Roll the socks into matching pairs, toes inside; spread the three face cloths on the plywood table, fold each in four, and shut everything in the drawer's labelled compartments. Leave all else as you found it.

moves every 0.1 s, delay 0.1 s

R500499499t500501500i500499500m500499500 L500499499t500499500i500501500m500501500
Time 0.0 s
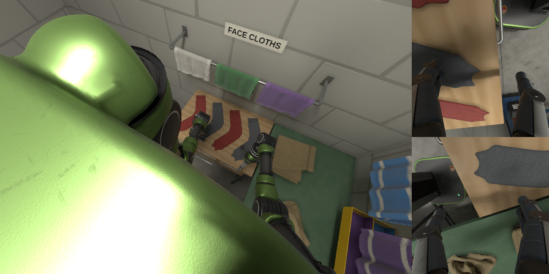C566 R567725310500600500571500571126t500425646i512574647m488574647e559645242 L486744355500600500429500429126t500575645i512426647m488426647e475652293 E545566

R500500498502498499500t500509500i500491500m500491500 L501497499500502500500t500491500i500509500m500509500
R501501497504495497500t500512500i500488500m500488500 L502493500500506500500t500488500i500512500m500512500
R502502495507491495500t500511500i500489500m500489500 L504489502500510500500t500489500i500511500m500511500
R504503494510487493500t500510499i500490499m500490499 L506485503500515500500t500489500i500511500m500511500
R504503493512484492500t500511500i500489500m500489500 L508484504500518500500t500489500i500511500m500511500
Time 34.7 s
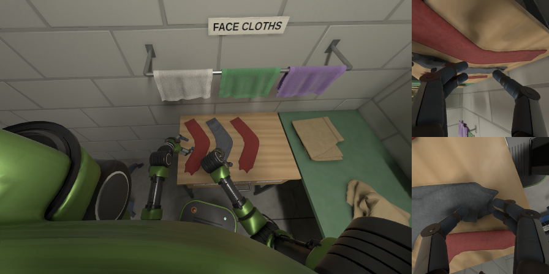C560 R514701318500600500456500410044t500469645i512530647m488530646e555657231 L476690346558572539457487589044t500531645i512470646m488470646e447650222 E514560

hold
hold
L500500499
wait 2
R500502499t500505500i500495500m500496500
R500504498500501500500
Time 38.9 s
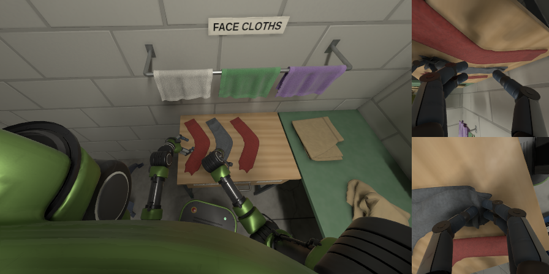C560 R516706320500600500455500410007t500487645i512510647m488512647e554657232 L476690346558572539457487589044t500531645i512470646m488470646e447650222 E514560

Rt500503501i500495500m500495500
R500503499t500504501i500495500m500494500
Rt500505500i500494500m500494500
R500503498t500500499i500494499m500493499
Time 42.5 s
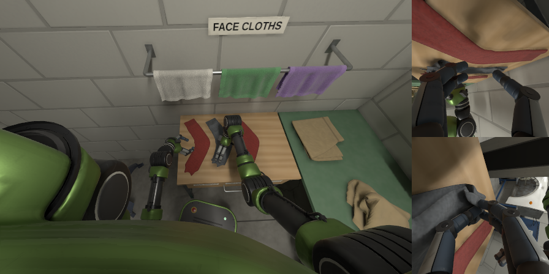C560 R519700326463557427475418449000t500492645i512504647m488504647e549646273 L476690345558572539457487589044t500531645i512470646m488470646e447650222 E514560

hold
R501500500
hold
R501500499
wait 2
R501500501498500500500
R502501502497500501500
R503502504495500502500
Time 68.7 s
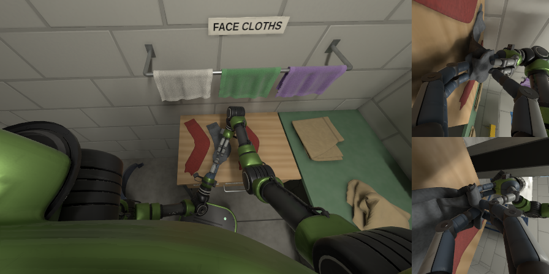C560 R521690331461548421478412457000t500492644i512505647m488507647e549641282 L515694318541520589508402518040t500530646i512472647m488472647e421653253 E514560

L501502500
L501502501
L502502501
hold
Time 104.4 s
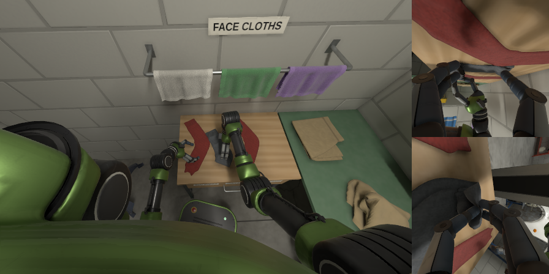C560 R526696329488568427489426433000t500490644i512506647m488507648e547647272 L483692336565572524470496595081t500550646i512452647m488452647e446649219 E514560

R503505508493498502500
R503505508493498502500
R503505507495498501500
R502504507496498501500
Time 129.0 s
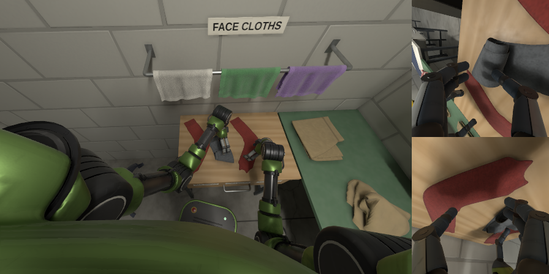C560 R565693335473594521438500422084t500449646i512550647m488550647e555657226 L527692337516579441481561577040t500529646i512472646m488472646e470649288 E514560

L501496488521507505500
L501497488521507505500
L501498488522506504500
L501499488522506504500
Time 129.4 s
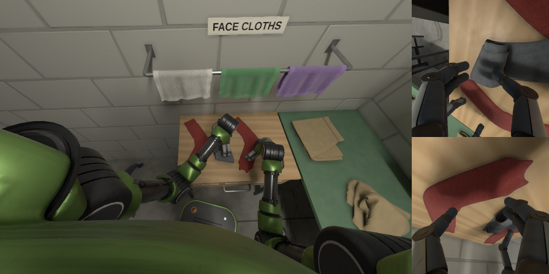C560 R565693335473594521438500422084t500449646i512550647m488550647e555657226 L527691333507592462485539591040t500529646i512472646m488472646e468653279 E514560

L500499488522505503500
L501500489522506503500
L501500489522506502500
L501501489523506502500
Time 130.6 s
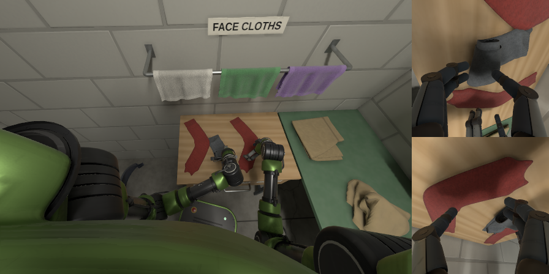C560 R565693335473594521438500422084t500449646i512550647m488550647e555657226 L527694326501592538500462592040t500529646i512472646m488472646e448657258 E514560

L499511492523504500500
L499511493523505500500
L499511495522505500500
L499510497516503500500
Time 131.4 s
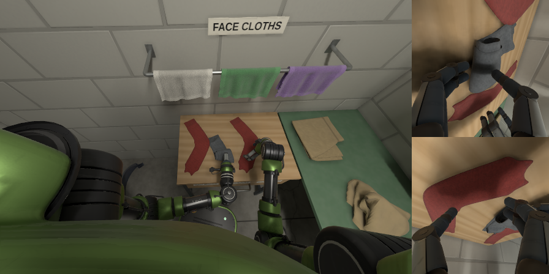C560 R565693336474594521438500422084t500449646i512550647m488550647e555657226 L527700325505572569506431572040t500529646i512472646m488472646e440657256 E514560

L500504505
L500502503
hold
hold
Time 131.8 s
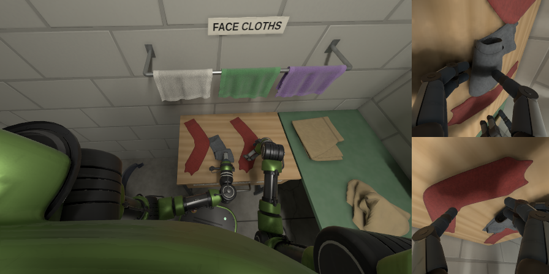C560 R565693335474594521438500422084t500449646i512550647m488550647e555657226 L527702326506572569506431572040t500529646i512472646m488472646e441657256 E514560

hold
L499500501496500501500
L499500503493499501500
L500500504490499501500
L500500505490499500500
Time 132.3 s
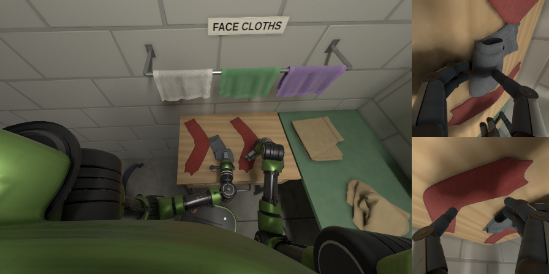C560 R565693336474594521438500422084t500449646i512550647m488550647e555657226 L527702327505575566506434575040t500529646i512472646m488472646e441657256 E514560

L500501504489500500500
L500500504490500500500
L500500503493500500500
hold
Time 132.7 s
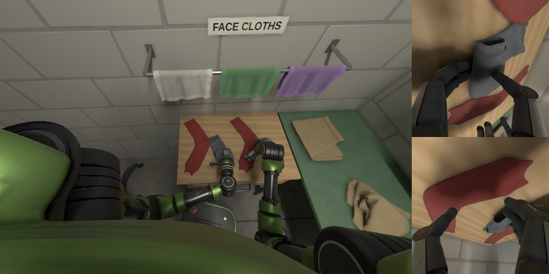C560 R565693335474594521438500422084t500449646i512550647m488550647e555657226 L527703328504583556506444582040t500529646i512472646m488472646e442657256 E514560

hold
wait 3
L499500499500501500500t500495500i500505500m500505500
L499501500
L499502500t500495500
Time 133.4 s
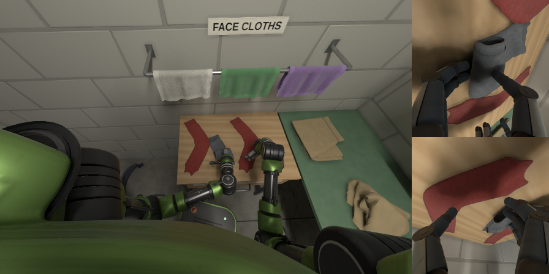C560 R565693335474594521438500422084t500449646i512550647m488550647e555657226 L528703329504584555506445584040t500529646i512472646m488472646e443657256 E514560

L500502501t500495500i500505500m500505500
L500502501t500495500i500505500m500505500
Lt500494500
L499501501t500494500i500505500m500505500
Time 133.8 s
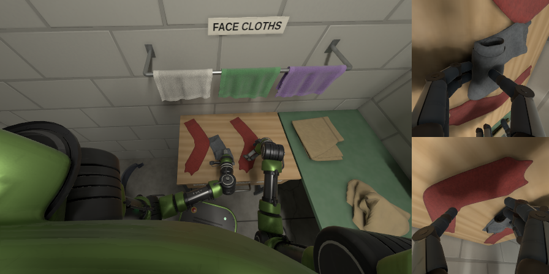C560 R565693335474594521438500422084t500449646i512550647m488550647e555657226 L528704329504584554507445584027t500522646i512479646m488478646e443657256 E514560

L499502501t500494500i500505500m500505500
Lt500494499i500505500m500505500
L500502501t500493499i500505500m500505500
L500502501t500493499i500506500m500505500
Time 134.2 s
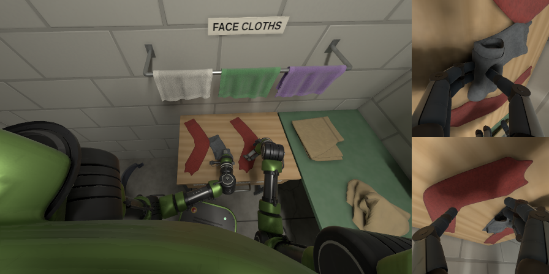C560 R565693335474594521438500422084t500449646i512550647m488550647e555657226 L527704330504584554507445583018t500518646i512483647m488483647e443657256 E514560

L500502501t500498500i500506500m500505500
L500502501i500506499m500506499
L499502501i500507499m500506499
Lt500498499i500507499m500506500
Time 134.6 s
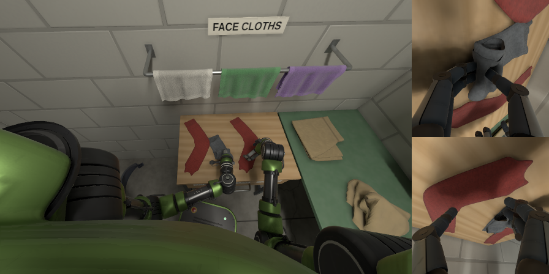C560 R565693336474594521438500422084t500449646i512550647m488550647e555657226 L528705330504584554507445583013t500516647i512486648m488486647e443657256 E514560

Lm500506500
Li500507499m500506499
L500501499i500507499m500507499
Li500507499m500507499
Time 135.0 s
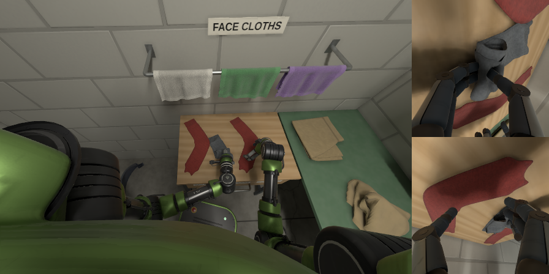C560 R565693336474594521438500422084t500449646i512550647m488550647e555657226 L528705331505584555507445583012t500519647i512490647m488490648e443657256 E514560

Li500507499m500507499
Li500508499m500508499
Lt500490497i500507497m500507497
Lt500479492i500514493m500514493
Lt500469485i500521488m500522488
Lt500467483i500523487m500523487
hold
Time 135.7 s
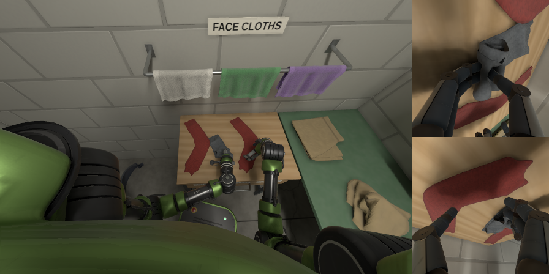C560 R565693336474594521438500422084t500449646i512550647m488550647e555657226 L528705330504584555507445583006t500518646i512495647m488495647e444657256 E514560

Lt500469484
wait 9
L501500494499500500500
L502499489498499501500
L504497483497498501500
L505495480497498500500
L505494482496498500500
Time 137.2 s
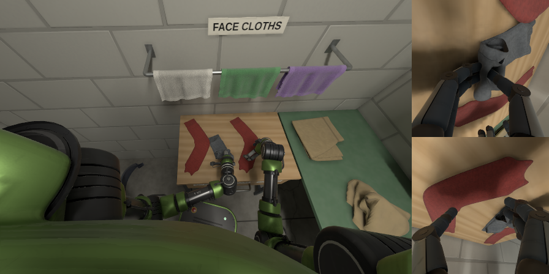C560 R565693336474594521438500422084t500449646i512550647m488550647e555657226 L528705328503585553506447584006t500518646i512495647m488495647e444657256 E514560

L504493486495498500500
L502492493491496500500
L500491499486495500500
L499489504483495500500
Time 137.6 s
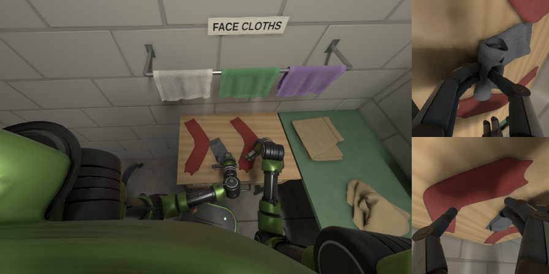C560 R565693335474594521438500422084t500449646i512550647m488550647e555657226 L530703323502588548504452588006t500518646i512495647m488495647e445657257 E514560

L499488507481495500500
L498488508481495499500
L498488508480495499500
L498489508480495499500
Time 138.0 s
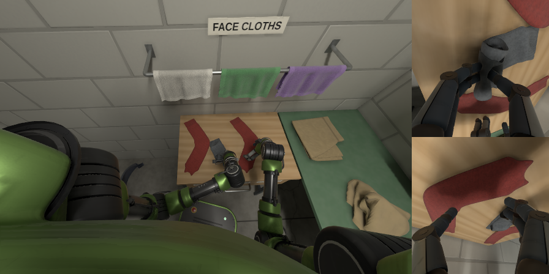C560 R565693335474594521438500422084t500449646i512550647m488550647e555657226 L529700324499595532499468595006t500518646i512495647m488495647e450657259 E514560

L498490509481495498500
L498491509481494498500
L497491509481494497500
L497492510481493497500
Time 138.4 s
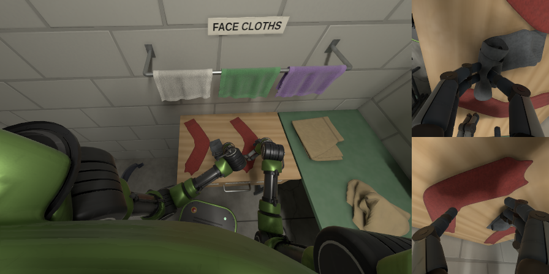C560 R565693335474594521438500422084t500449646i512550647m488550647e555657226 L529697327500600507492493599005t500517646i512495647m488495647e457657263 E514560

L497493510481493497500
L497494510481493497500
L497495510481494497500
L496496511481494497500
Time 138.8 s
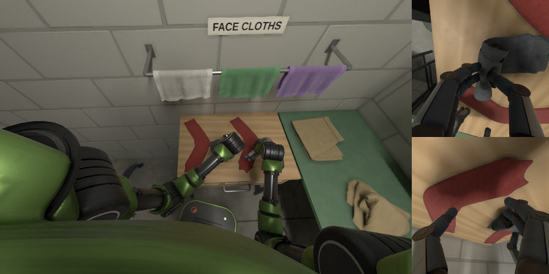C560 R565693335474594521438500422084t500449646i512550647m488550647e555657226 L528694330503599484484516597005t500517645i512494648m488495648e463655269 E514560

L496497511481494497500
L496498512481494496500
L496500512482493495500
L495501513482493494500
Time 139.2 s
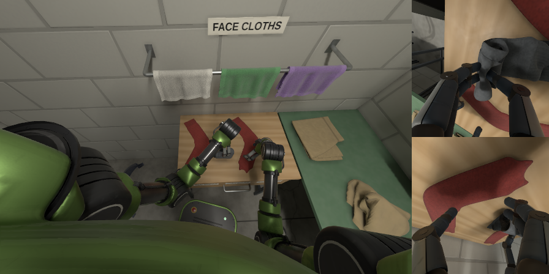C560 R565693335474594521438500422084t500449646i512550647m488550647e555657226 L527694333508593463479538590005t500516645i512494648m488495648e467653277 E514560

L495503514482493494500
L495504514482493494500
L495505515482493494500
L495505515482493494500t500472486
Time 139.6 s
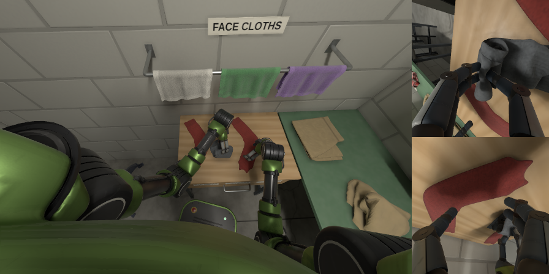C560 R565693335474594521438500422084t500449646i512550647m488550647e555657226 L526694337518582446475557578004t500516645i512494648m488495648e469651285 E514560

L494506515482493493500
L495507514484493493500
L495509514485493493500
L495511514487493494500
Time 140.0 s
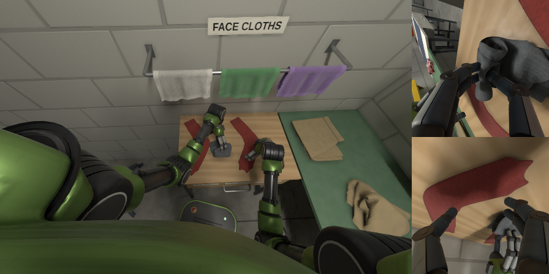C560 R565693335474594521438500422084t500449646i512550647m488550647e555657226 L525696342528567432474574562004t500516645i512494648m488494648e470647294 E514560

L495512513488494494500
L496511510491495495500
L497508507493496496500
L498505504
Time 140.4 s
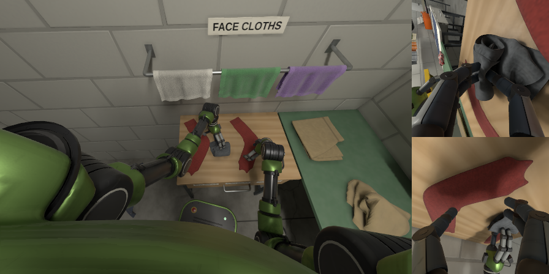C560 R565693335474594521438500422084t500449646i512550647m488550647e555657226 L524700346537555425475584549004t500515645i512494648m488494648e470643302 E514560

hold
hold
hold
hold
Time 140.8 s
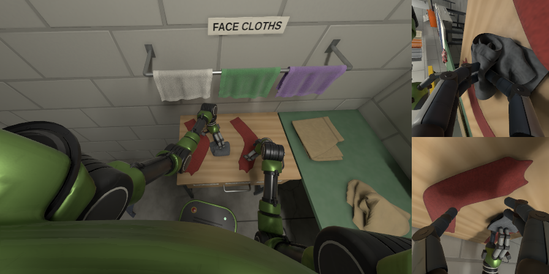C560 R565693335474594521438500422084t500449646i512550647m488550647e555657226 L524701347540551424476586545004t500515645i512493648m488494648e470642305 E514560

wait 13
L497500498500498500500
L495500497500496500500
L493500496500495500500
L492500496500494500500
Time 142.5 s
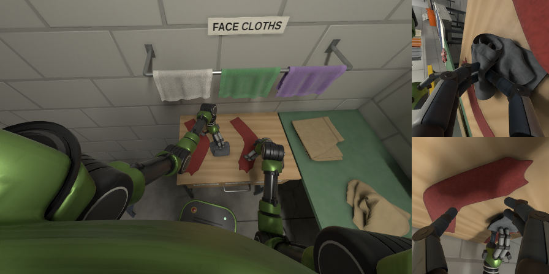C560 R565693335474594521438500422084t500449646i512550647m488550647e555657226 L523701347541552425475586545004t500515645i512493648m488494648e469642304 E514560

L492500495500494500500
L493500495500494500500
L495499497
hold
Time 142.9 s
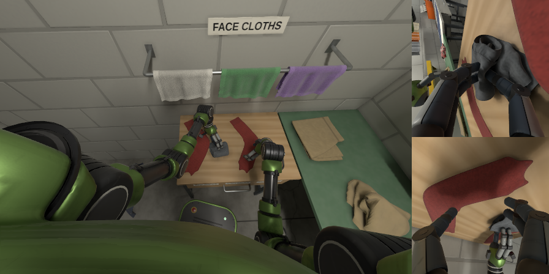C560 R565693335474594521438500422084t500449646i512550647m488550647e555657226 L521701346546552428472586544004t500515645i512493648m488494648e467645300 E514560

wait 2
L500500499
Lt500474487i500522487m500522487
L500499498t500485493i500510493m500509493
L500498498t500501499i500492498m500491498
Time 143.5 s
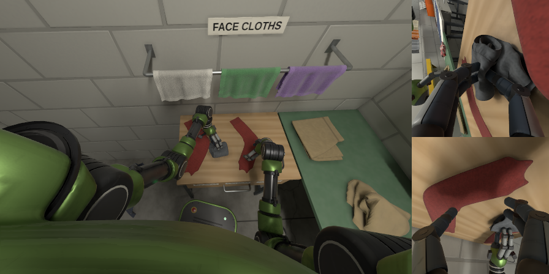C560 R565693335474594521438500422084t500449646i512550647m488550647e555657226 L520701346547552428471586543004t500515645i512493648m488494648e466646299 E514560

L500497498t500510501i500484499m500483499
L500496498t500512502i500484499m500483499
L500495498t500512501i500485499m500485499
L500494500t500508501i500494500m500494500
